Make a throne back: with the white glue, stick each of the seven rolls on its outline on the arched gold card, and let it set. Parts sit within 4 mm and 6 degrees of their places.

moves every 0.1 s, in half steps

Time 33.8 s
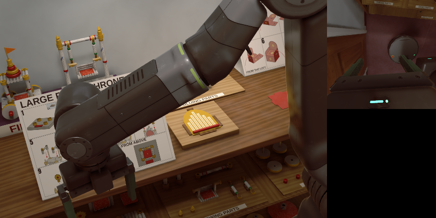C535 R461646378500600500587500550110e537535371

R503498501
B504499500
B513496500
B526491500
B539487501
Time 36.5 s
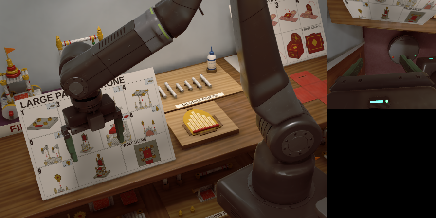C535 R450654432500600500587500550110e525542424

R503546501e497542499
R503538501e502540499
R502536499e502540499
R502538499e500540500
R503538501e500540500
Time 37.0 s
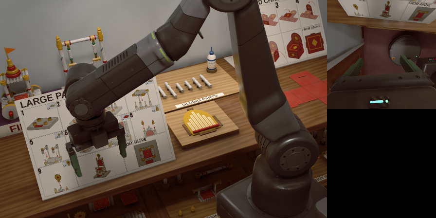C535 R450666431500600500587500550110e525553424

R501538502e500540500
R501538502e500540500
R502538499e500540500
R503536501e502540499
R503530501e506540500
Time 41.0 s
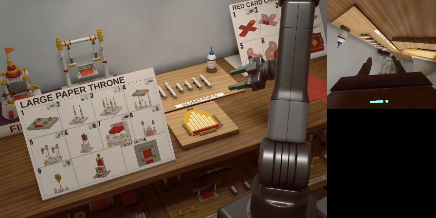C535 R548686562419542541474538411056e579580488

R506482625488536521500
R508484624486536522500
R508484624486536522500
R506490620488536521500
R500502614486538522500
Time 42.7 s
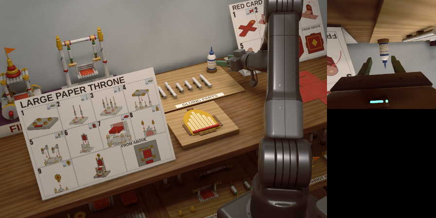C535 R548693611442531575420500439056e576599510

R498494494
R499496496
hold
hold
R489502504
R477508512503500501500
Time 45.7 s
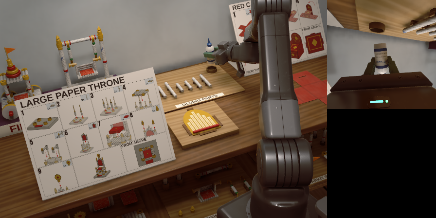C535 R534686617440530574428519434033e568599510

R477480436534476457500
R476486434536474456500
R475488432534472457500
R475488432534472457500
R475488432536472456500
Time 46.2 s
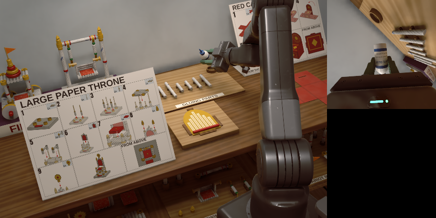C535 R527682599435532569462565434033e566589501

R475488432536474456500
R475488432536474456500
R476490434536472456500
R478492434539472458500
R475492432539472460500
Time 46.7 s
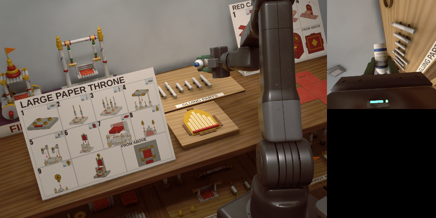C535 R521680581432536564509591459033e563581491

R475494432537470460500
R475494432537470460500
R477496432539470460500
R477498432540470461500
R476498434540470463500
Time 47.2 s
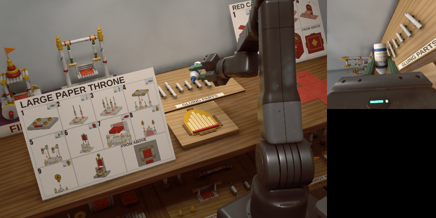C535 R515680563429539558549587501033e561575482

R476498434540470463500
R477500432540468463500
R477502432540468463500
R476504434539468464500
R476504434539468464500
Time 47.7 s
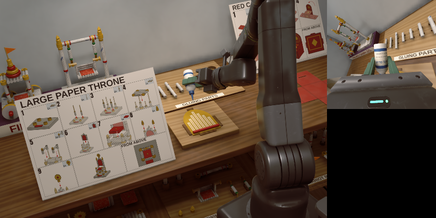C535 R508680545427543552567557547033e559571473

R478504434541466465500
R478504434541466465500
R478504434539468466500
R479508437537470466500
R482520447533474472500
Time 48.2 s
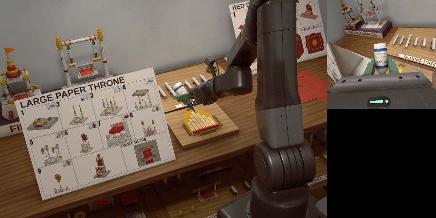C535 R502682528426548547559512579033e556567464

R486532458525478479500
R492536475515488487500
R497530491506494494500
R501516496
hold
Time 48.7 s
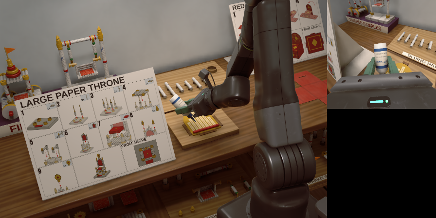C535 R501689524427550546553500585033e554570470

hold
hold
R500500500
hold
R499506496
R495516491
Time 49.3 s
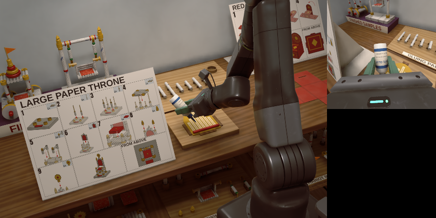C535 R501690523427550546553500585033e554570471

R494524487501502502500
R494526487
R494522489
R498514494
R498508501
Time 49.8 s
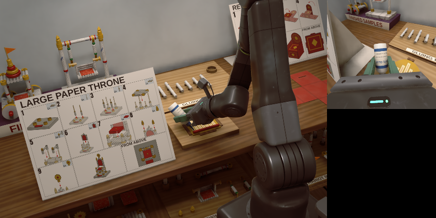C535 R499696521427550547554500584033e553574479

R496502508
R493500517
R490498527
R489498531
R488498534
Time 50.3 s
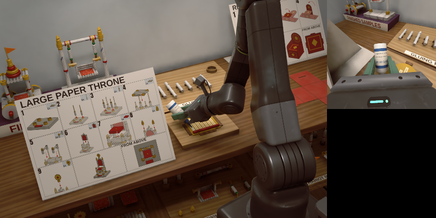C535 R497697527427550546554500584033e551575481

R489498531
R489500525
R494496519
R500490513
R505488515
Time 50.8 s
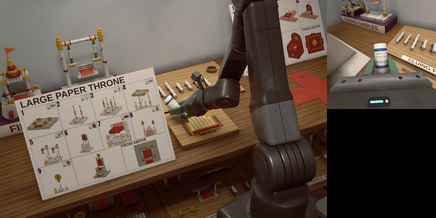C535 R495696533427550546554500584033e550576482

R509494527
R509502527
R504508513
R501506497
R504502486
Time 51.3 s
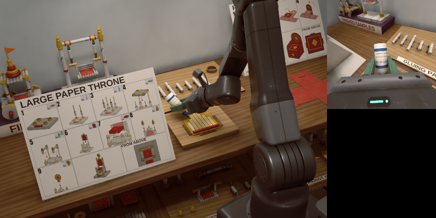C535 R497697538427550546554500584033e551577484

R508498478
R511498469
R511498465
R513498464
R513498464
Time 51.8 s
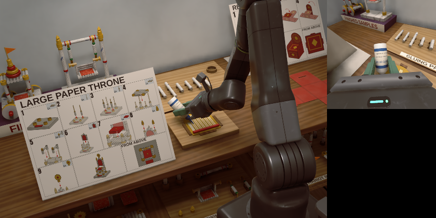C535 R499697530427550547554500584033e553576482

R513500462
R511500465
R509498472
R508494480
R508490491
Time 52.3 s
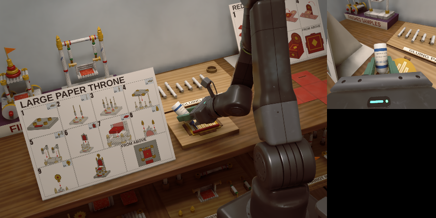C535 R502696522427549547554500584033e554574479

R511492501
R516496505
R514502504
R507506502
R501508504
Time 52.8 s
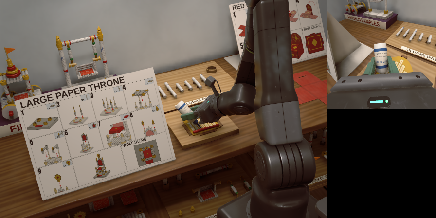C535 R505696523427550547554500584033e556574479

R497504509
R491500518
R488498527
R488498534
R488498534
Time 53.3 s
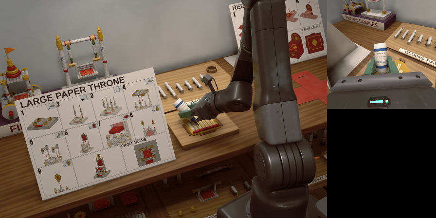C535 R503697529427550546554500584033e555576482

R486498534
R486498534
R488498534
R488498534
R489498531
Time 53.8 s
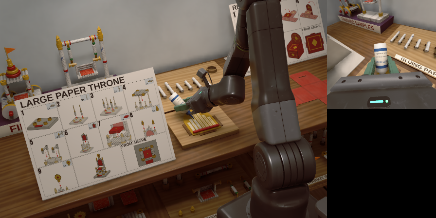C535 R500697539427550546554500584033e552577484

R490498527
R493496517
R498490507
R500486500
R501484497
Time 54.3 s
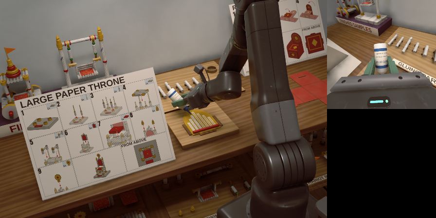C535 R498695543427550546554500584033e552577484

R501488497
hold
hold
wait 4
R502500499
hold
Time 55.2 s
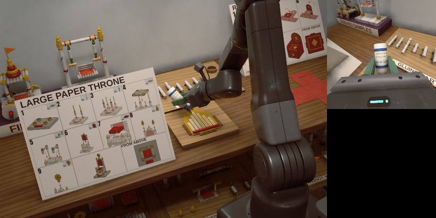C535 R498694543427550546554500584033e552577483

hold
hold
R503500508
R506504519
R508506523
R504506520
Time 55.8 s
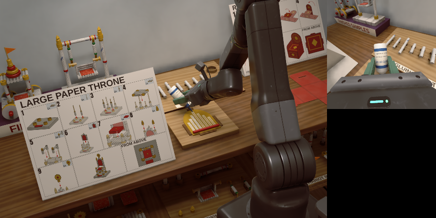C535 R500695548427550546554500584033e552578486

R501506510
R502506499
R503502491
R505500484
R508498474
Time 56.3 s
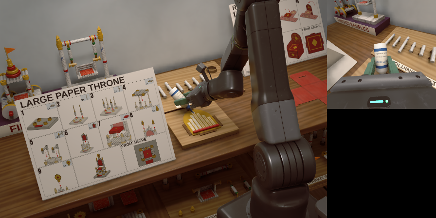C535 R500697546427550546554500584033e553579487

R512498466
R515498461
R515498461
R513498462
R512500460500498500500
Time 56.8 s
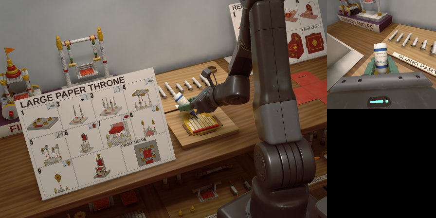C535 R504696537427550546554500584033e555577484

R513500462
R513498464
R513498462
R513500462
R512500466
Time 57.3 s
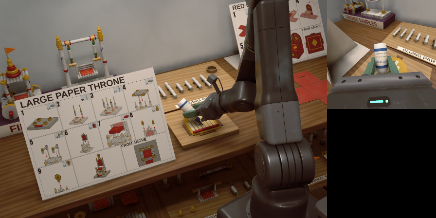C535 R508697527426550546553500585033e557575481

R508496474
R506492485
R507490496
R513494502
R516500505
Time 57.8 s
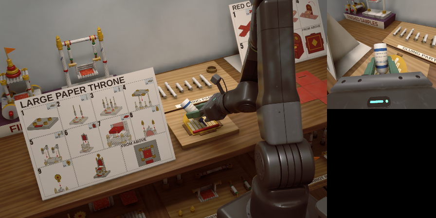C535 R510695525426550546553500585033e559574479

R512504504
R505506503
R498504507
R494502513
R491500522
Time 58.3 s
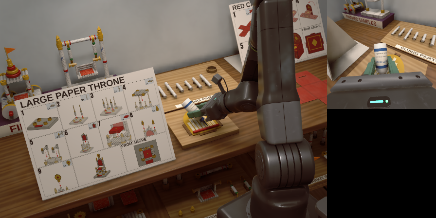C535 R511697527426550546553500585033e560575481

R489498529
R486498534
R487498536
R487498536
R488500534
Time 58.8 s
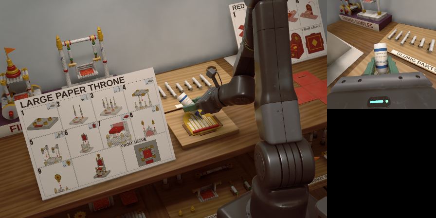C535 R507696537426550546553500585033e557576484

R488500534
R488498534
R489498529
R492496522
R499492509
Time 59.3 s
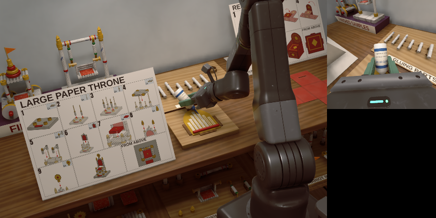C535 R504696545426550546553500585033e555578486

R507488496
R520492485
R527498478
R518504485
R508506493
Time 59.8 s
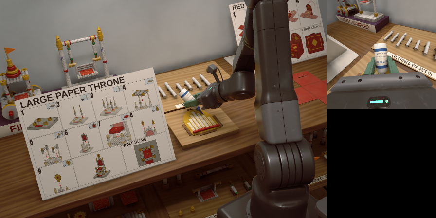C535 R509696542426550546553500585033e557577485

R503504491
R503502484
R508498474
R512498466
R513498464
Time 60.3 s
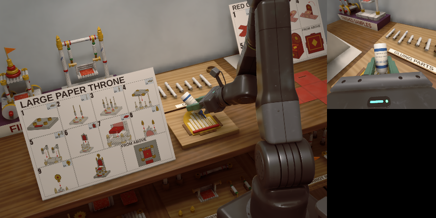C535 R511696536426550546553500585033e559577484

R513500462
R511498463
R511498465
R511500469
R508498474
